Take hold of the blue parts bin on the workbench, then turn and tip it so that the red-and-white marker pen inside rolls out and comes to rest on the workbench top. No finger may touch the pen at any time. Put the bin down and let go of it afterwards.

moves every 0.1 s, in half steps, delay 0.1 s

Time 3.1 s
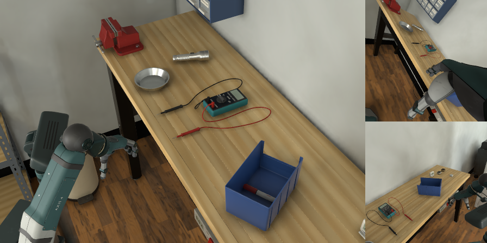C542 R437754481500600500565500576096t515488623i521606624m504606625e385770413

hold
R500498500
R500492500e500492500
R500486500e499484499
R500478500e499478499
R500472500e500472500
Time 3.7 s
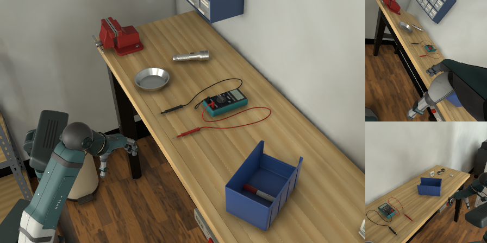C542 R437751481500600500565500576096t515488623i521606624m504606625e385767413

R500464500e500464500
R500458500e500458500
R500452500e503456503
R500446500e507456507
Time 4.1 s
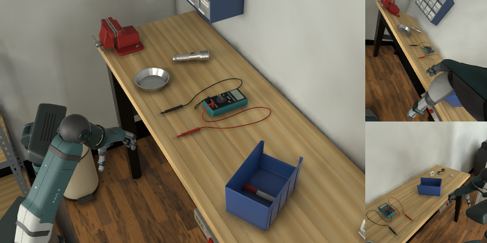C542 R437743481500600500565500576096t515488623i521606624m504606625e385759413

R500448500e505456506
R500456500e501456501
R499460499e497458497
R499458499e499458499
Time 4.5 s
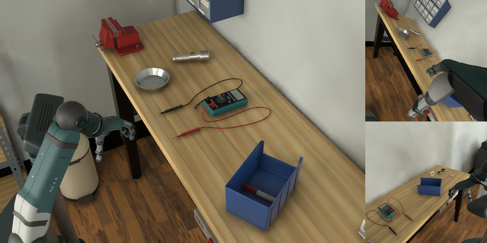C542 R437734481500600500565500576096t515488623i521606624m504606625e386752414

R500456500e500458500
R500456500e501458501
R500458500e500458500
R500458500e500458500
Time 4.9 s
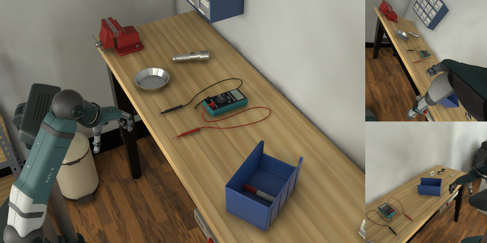C542 R437724481500600500565500576096t515488623i521606624m504606625e386741414

R500458500e499458499
R500460500e497458497
R500456500e499456499
R500454500e501456501
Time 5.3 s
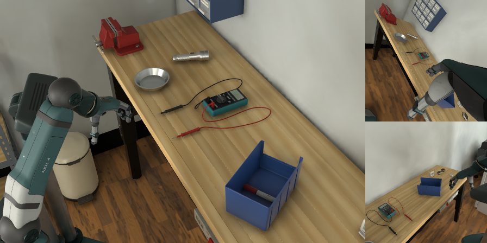C542 R437716481500600500565500576096t515488623i521606624m504606625e386734414

R500456500e501456501
R500458500e499458499
R499458499e497458497
R500456500e500458500
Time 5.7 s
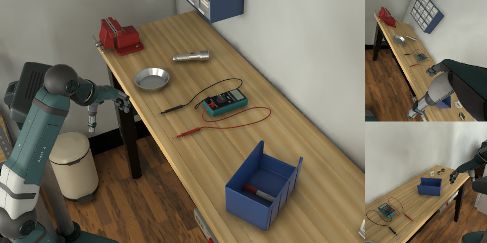C542 R437707481500600500565500576096t515488623i521606624m504606625e386725414

R500458500e500458500
R500460500e499458499
R501458499e500458500
R501458499e500458500
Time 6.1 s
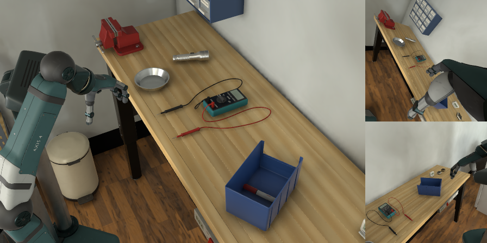C542 R437697481500600500565500576096t515488623i521606624m504606625e386714414

R500458500e500458500
R500456500e500458500
R499456499e500456500
R500458500e499456499
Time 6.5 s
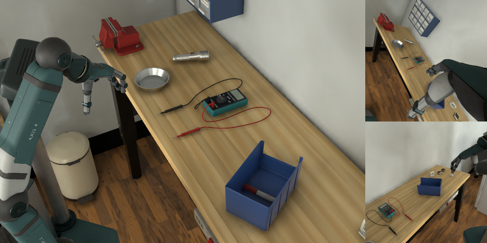C542 R437689480500600500565500576096t515488623i521606624m504606625e386707414

R500456500e500456500
R500456500e500456500
R500458500e500456500
R500458500e500458500
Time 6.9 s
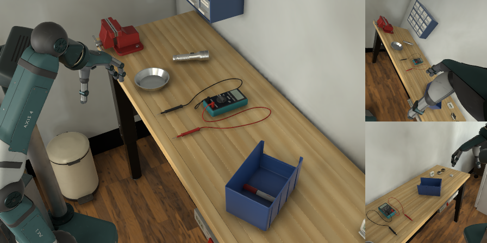C542 R437679481500600500565500576096t515488623i521606624m504606625e386695414

R500458500e500458500
R500458500e499458499
R500460500e497458497
R499464499e495458494
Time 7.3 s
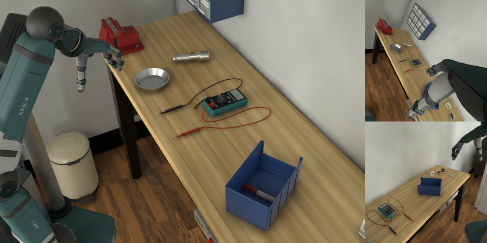C542 R437670481500600500565500576096t515488623i521606624m504606625e386686414

R500470500e492462491
R500478500e495472494
R500486500e499484499
hold
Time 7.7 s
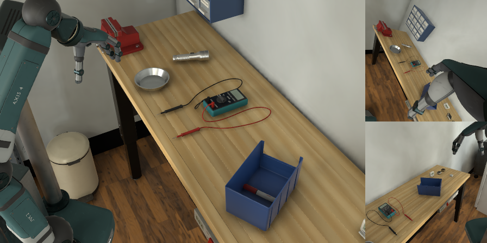C542 R437664481500600500565500576096t515488623i521606624m504606625e384680412

hold
hold
hold
R530520503494502500500t500509501i500491501m500491500
R562544509489502499500t500512501i500488501m500488500
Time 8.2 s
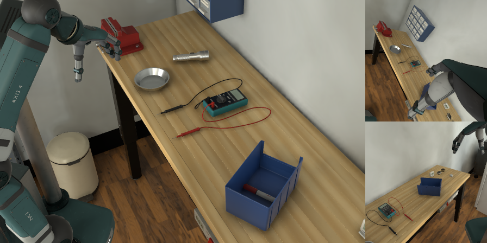C542 R437664481500600500565500576096t515488623i521606624m504606625e385680412

R587564510485504498500t500512501i500486501m500488500
R596574505486502496500t500512500i500489500m500488500
R595582495489502494500t500512500i500489500m500488500
R593588490492502491500t500512500i500489500m500488500
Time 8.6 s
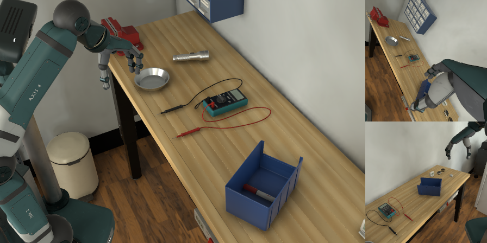C542 R452676482500600491567506574075t515502624i521590626m504593625e386680417

R590592484493502490500t500512500i500489500m500488500
R589592479494502487500t500504500i500498500m500499500
R588590475494502487500t501517498i500490499m500495499
R587590471494502487500t500503500i500497500m500496500
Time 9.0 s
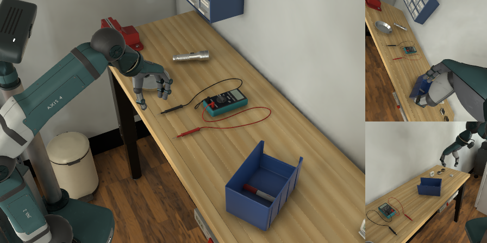C542 R474697480507599485568506573050t515515624i521579626m504580625e385679419

R587590468494502487500t500502500
R587590465494502487500t500506499i500495499m500497500
R587588462494504487500t500498500i500501500m500499500
R587586459494504487500i500501500
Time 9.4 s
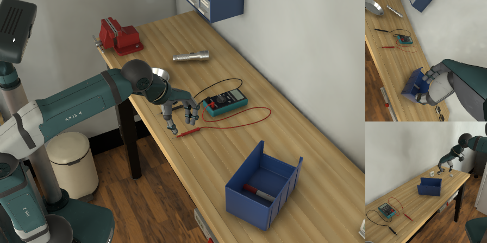C542 R492716474515597480570504571036t515523624i521572625m504575625e389679422

R589586458494502487500
R589586458492502485500
R587588459494502487500
R586588461494502487500
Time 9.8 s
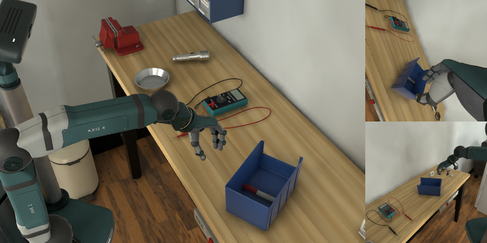C542 R510734466522594475572501570041t515519624i521575625m504575625e399679427

R586586464494502487500
R583582466495502488500
R569570473495502491500
R554554479496500493500
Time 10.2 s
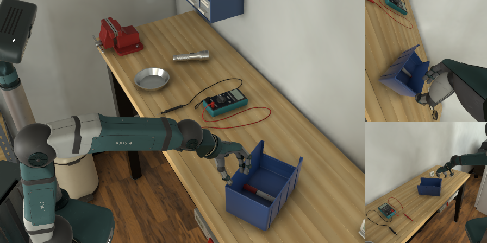C542 R526750460528592471573499569041t515519624i521575625m504575625e410680429

R529530487497500494500
R510510493
hold
hold
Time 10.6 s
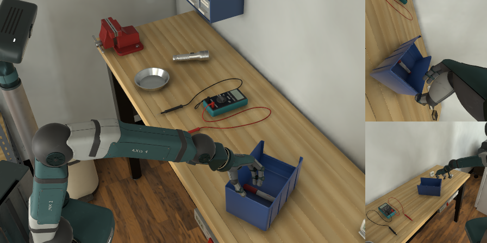C542 R533757457531590469573498569041t515519624i521575625m504575625e417681431

R496522501t500505500i500495500m500495500
R491546502501500499500
R491562502i500495500m500495500
R493566501t500503500m500499500
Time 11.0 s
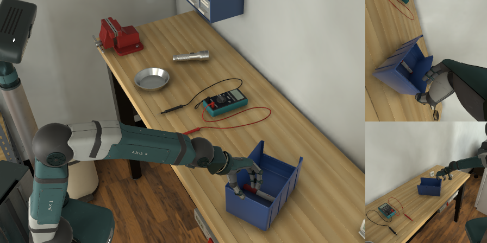C542 R532764457531590470573497568033t515523624i521571625m504571625e418682431

R496568501t501513497i500491498m500496499
R497566500501502501500t500503499i500497499m500498499
R499556501t501511498i500492498m500495499
R499544501500500500500t499494502i500505501m500501501
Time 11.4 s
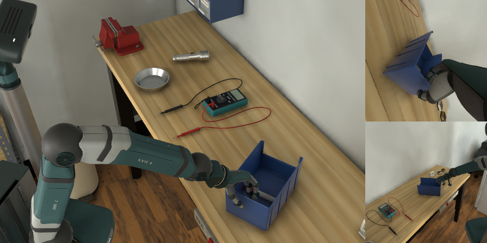C542 R531778457531590470573498568021t516530623i521565624m504568624e424684433

R499526501
hold
R499500499
hold
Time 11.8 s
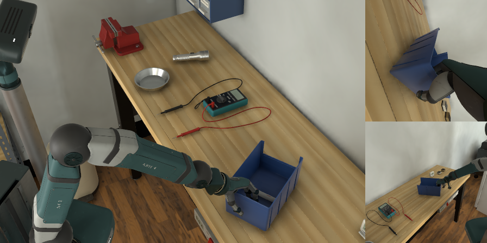C542 R531782458531590470573497568028t515525624i521569625m504569625e425684433

hold
hold
Rt500506500i500496500m500495500
hold
Rt500506500i500496500m500494500
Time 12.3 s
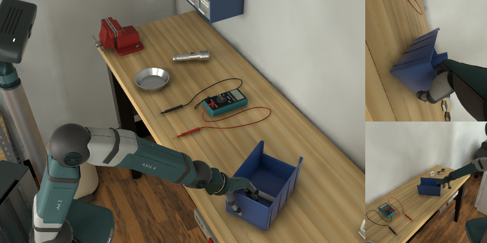C542 R531782457531590470573497568022t515529625i521567625m504565626e425684433

Rt500505500i500496500m500494500
Rt500505500i500496500m500494500
Rt500505500i500496500m500494500
R500500500t500505500i500495500m500499499
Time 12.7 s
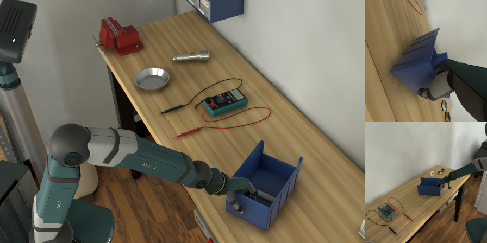C542 R531782457531590470573497568011t515534625i521562625m504560626e425684433

Rt500505500i500495500m500501499
Rt500505500i500495500
Rt500505500i500495500
Rt500505500i500495500
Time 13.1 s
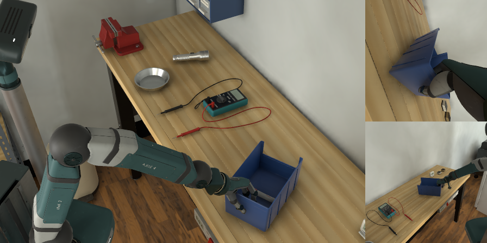C542 R531782457531590470573497568004t515539625i521557625m504560625e425684433

Rt500502499i500495500
Rt501508497i500495498m500498499
Rt502523489i499486493m500493497
Rt505536481i498478488m500488495
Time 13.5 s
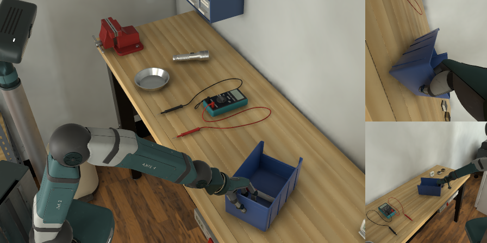C542 R531782457531590470573497568000t515542624i522554625m504559624e425684433

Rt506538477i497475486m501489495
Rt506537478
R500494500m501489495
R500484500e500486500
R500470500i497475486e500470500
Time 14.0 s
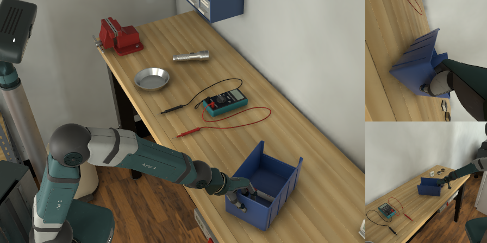C542 R531782458531590470573497568000t515544624i522554625m505558624e425683433

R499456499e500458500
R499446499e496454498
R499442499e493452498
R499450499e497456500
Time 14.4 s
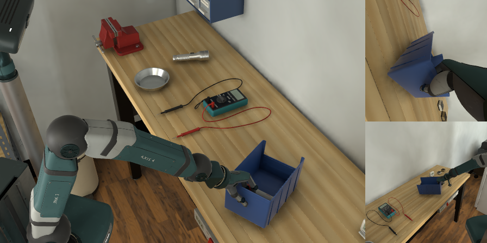C542 R531774458531590470573497568000t513544623i521554625m505558624e425676433

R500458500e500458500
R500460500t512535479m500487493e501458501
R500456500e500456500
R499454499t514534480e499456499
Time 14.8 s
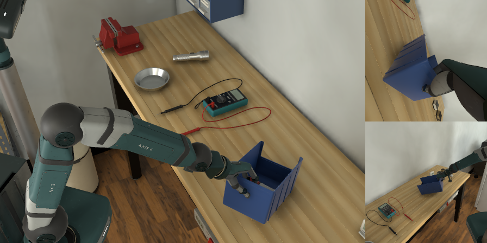C542 R531763457531590470573497568000t509546622i521553625m505560625e424665433

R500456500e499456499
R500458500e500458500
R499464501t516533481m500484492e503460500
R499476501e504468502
